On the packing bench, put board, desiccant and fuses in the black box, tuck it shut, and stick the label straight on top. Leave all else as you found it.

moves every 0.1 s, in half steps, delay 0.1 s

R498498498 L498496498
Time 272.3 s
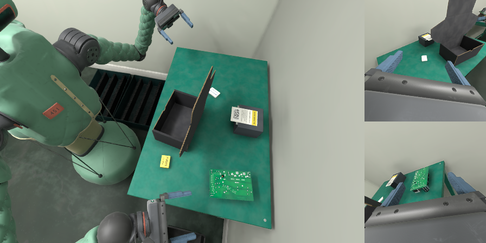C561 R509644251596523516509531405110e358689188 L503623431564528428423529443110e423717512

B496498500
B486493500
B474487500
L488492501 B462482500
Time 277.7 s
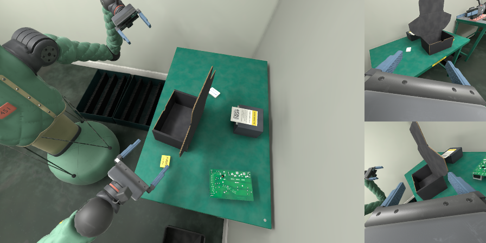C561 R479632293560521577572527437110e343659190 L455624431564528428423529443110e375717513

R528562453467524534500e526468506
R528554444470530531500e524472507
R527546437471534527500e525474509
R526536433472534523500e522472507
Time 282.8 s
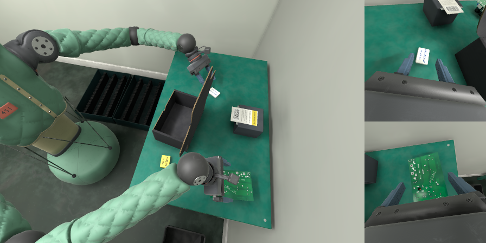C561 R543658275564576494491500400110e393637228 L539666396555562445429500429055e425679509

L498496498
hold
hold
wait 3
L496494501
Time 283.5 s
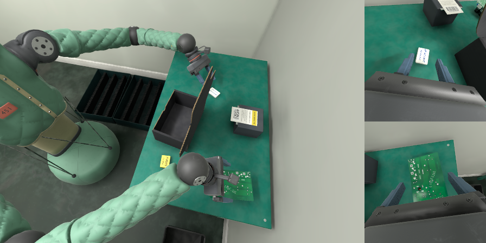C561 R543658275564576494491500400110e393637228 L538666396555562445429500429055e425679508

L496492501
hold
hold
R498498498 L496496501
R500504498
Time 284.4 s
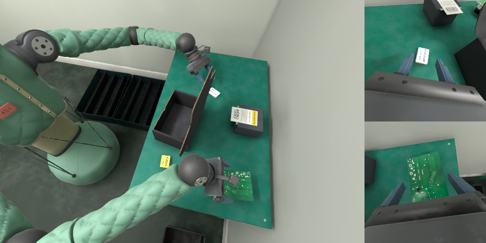C561 R545662275564576494491500400110e394639229 L538665396555562445429500429055e425679509

R514528499
R516524498
R514520497
R510516498
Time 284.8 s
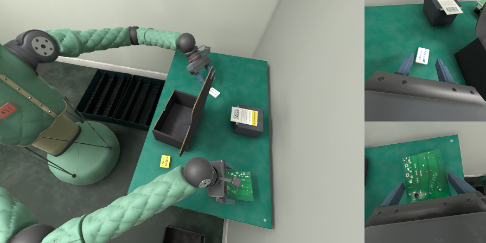C561 R549669275564577494491499400110e396642232 L538666396555562445429500429055e425679509

R506508499
R502502500
hold
hold
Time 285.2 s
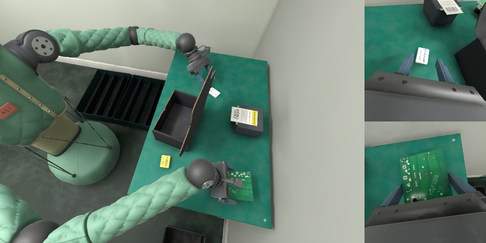C561 R551672274564577494491499400110e397643234 L538665396555562445429500429055e425679509

R498496498502500500495
hold
R498498498500500500500
R496496499500500500495
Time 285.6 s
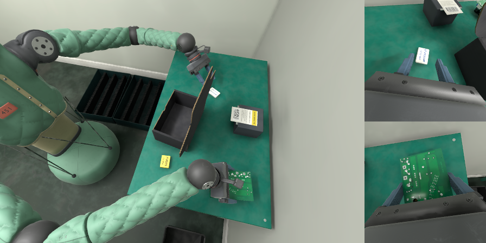C561 R551672274564577494491500400105e397643234 L538665396555562445429500429055e425679509

hold
R498496500500500500495
R498492500
R496482501
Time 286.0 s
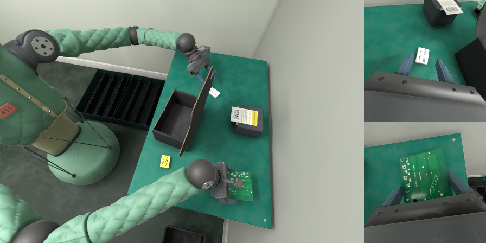C561 R551672274564577494491500400105e397643234 L538665396555562445429500429055e425679509

R496464499
R496446499
R496434499
R496432501
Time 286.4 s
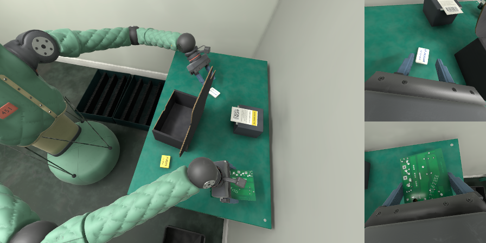C561 R551663274564577494491500400105e397639234 L538665396555562445429500429055e424679509

R496440501
R496458501
R498476498
R498486498
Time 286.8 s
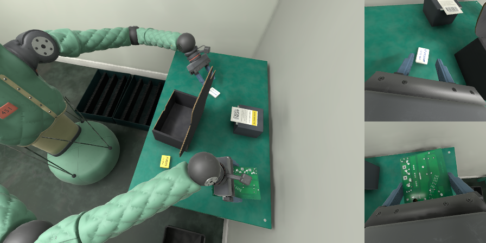C561 R551654274564577494491500400105e398634234 L538666396555562445429500429055e425679509

hold
hold
R479488497500498498500
R458478495500494498500
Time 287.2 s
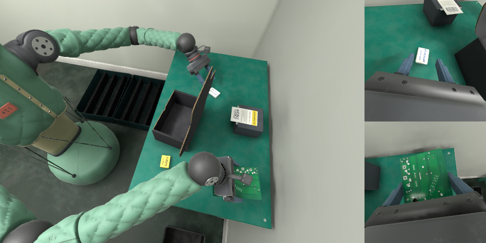C561 R550654274564577494492500400105e398634234 L538666396555562445429500429055e425679509

R430466489500490500500
R409458490500486502500
R397454488500484500500
R397452488500484500500
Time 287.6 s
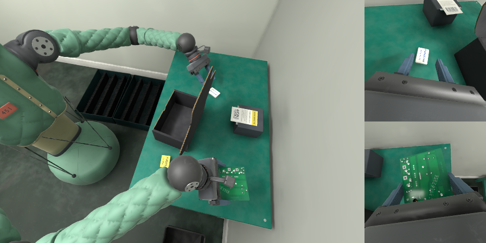C561 R532647272565576500501499400105e385634218 L538665396555562445429500429055e424679509

R397454488500484502500
R397452488500484502500
R397454488500484500500
R395454489500482500500e439494448
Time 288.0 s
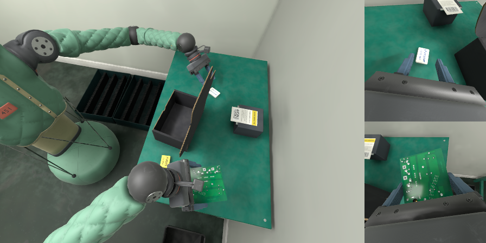C561 R514639270564577506511499401105e375633208 L538665396555562445429500429055e424679509

R395454489500482500500e438490451
R400454492500484500500
R404458503500482500500
R413470515500478502500
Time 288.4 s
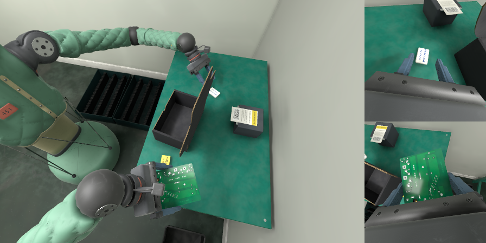C561 R490630269563576515525499403105e357631194 L538665396555562445429500429055e425679509

R425476531500474502500
R433484548500470500500
R443492566500468500500
R450500579502466500500
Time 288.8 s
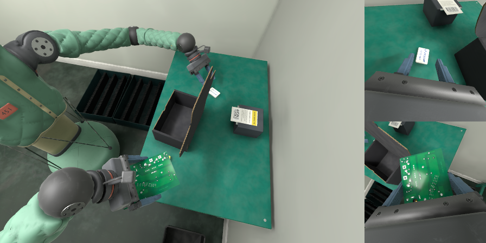C561 R477627277559576526541499409105e353632191 L538666396555562445429500429055e425679509

R463506588502464500500
R476508592500464500500
R493510594500464500500
R506512591500468500500
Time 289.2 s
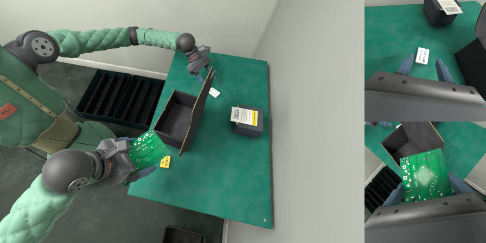C561 R471629295550576540563499423105e357635194 L538665396555562445429500429055e425679509

R523514585500472500500
R535514584500476500500
R548514584500478500500
R556516586500478500500
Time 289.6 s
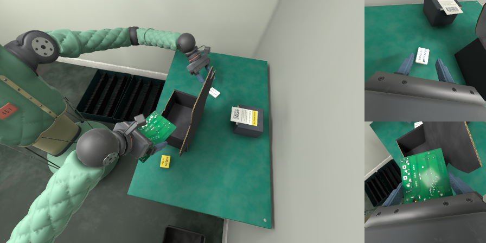C561 R478633314541577549578499437105e370638203 L538666396555562445429500429055e425679509

R560516585500478500500
R562516584500480498500
R562516584502480498500
R559516579502480500500
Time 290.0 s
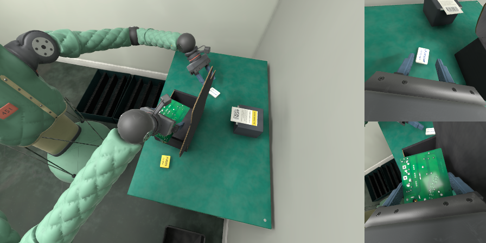C561 R491638333532577555587499451105e386640219 L538666396555562445429500429055e425679509

R548524565500484500500
R535536547500488498500
R518554527
R506566509500498500500
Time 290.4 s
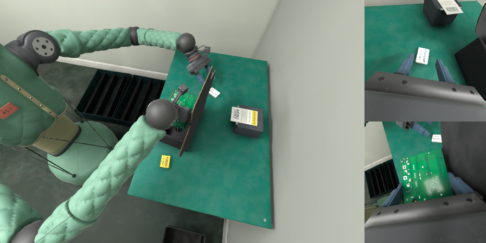C561 R502646346525577559592499461105e397643234 L538666396555562445429500429055e425679509

R500570498
R497570497
R498562498
R498552498
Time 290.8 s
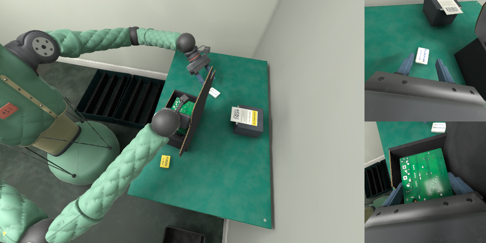C561 R502661347525577559592500461105e396651235 L538666396555562445429500429055e425679509

R498540498
R496530499
R496518499
R498510498500500500510
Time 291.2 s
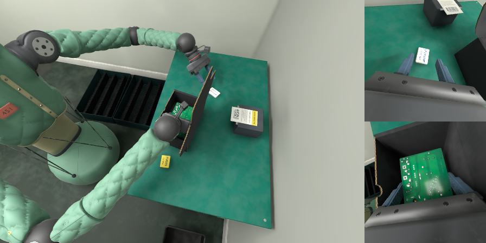C561 R502671347525577559592500461105e395657234 L538666396555562445429500429055e425679509

R498502498
hold
hold
hold
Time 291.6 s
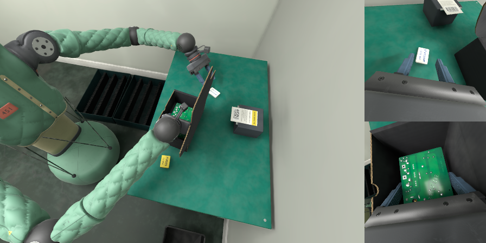C561 R502672347525577559592500461110e394658234 L538666396555562445429500429055e425679509

hold
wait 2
R498482498 L505506495
R498464498 L512516489
R498438500 L521530483
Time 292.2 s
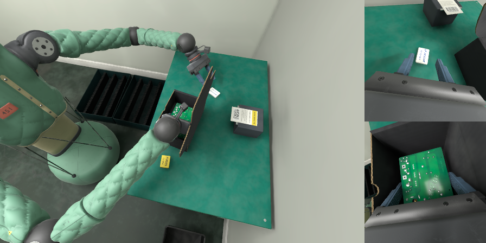C561 R502671347525577559592500461110e394657234 L539666396555562445429500429055e425680508

R496420501 L526540478
R489418496502504498500 L522538481
R479428490502510498493 L515528484
R463444482502520498500 L508518488
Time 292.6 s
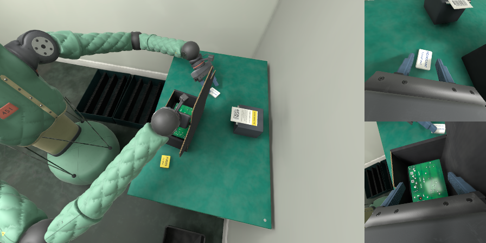C561 R502657347526577559592499460110e396649234 L544674392555562445429500429055e427685503

R451460474503530495488 L503510493500500500474
R447474463503536495500 L499502496
R449478456503536495494
R457480446503536495500
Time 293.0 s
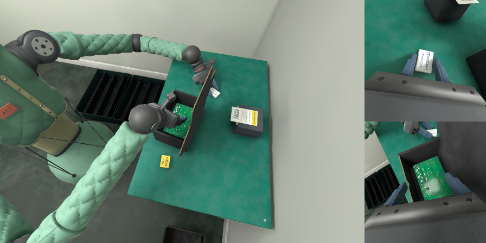C561 R491647340542575552580497440092e387644221 L545678390555562445429500429030e428687501

R463484435503536495495
R468486423503536495500
R473490416503536493495 L498494500
R478498419503536495500 L498488500
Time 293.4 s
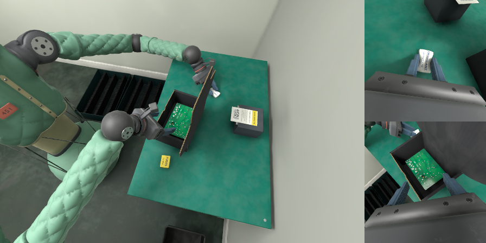C561 R485645328555572542563496423087e378643212 L546678391555562445429500429030e428687501

R479504425503536495495 L498476500
R480512439503534495500 L498458500
R482522447503534495494 L498442500
R484534458503536495500e481522490 L498436500
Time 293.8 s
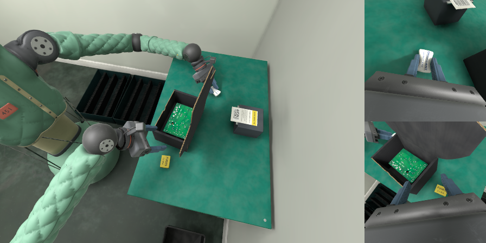C561 R481646312567569528541496409077e368645203 L546674391555562445429500429030e429685501

R487540468503536495495 L498440498
R488544474503536495500 L498454500
R488550476503538495495 L498468500
R487548480501536494500 L498482500
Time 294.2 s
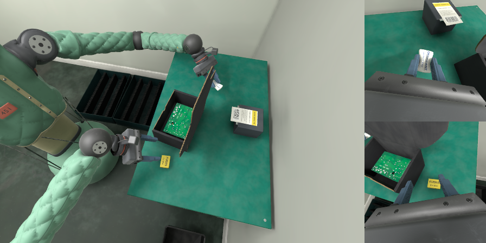C561 R478656304575565508512498401061e364653201 L546662391555562445429500429030e433681500

R488548482501534494500
R491534486503526495500
R492522490502518498500
R495508495
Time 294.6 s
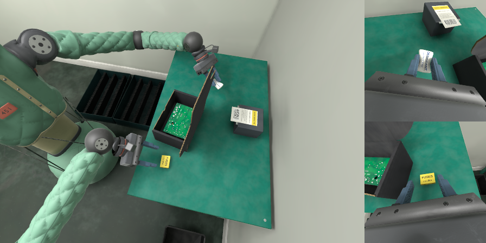C561 R476665301578563493491500400061e364659203 L546660391555562445429500429030e433680500

R496502499500504500497
R498498498500502500497
hold
hold
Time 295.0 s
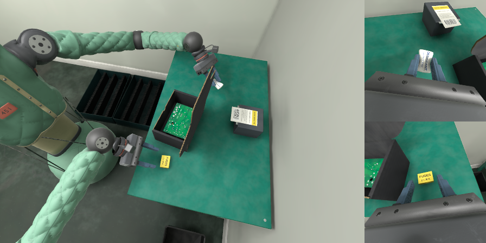C561 R476666300577562489487500401058e365660204 L546660391555562445429500429030e433680500

hold
L482490492500502500500
L464482486
L441472474502504502500
